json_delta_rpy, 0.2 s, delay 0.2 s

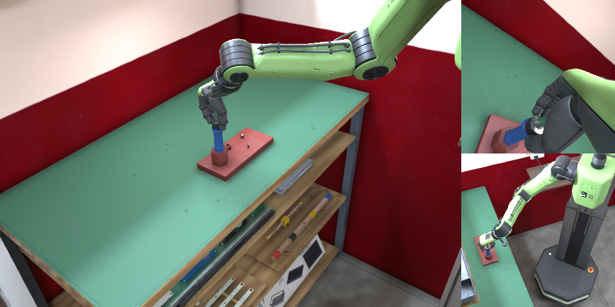R 434 -452 144, -9 -6 -99, 50 -87 1, 31, tips 14 24 124, 21 70 126, 4 70 125, -13 71 122. Base. Camera 469 439 680, -6 -81 -58, -99 11 -5

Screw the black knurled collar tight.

{"arm": {"position": {"x": -0.7, "y": 1.7, "z": 0.2}, "rotation": {"roll": -6.1, "pitch": 4.9, "yaw": 18.1}}}
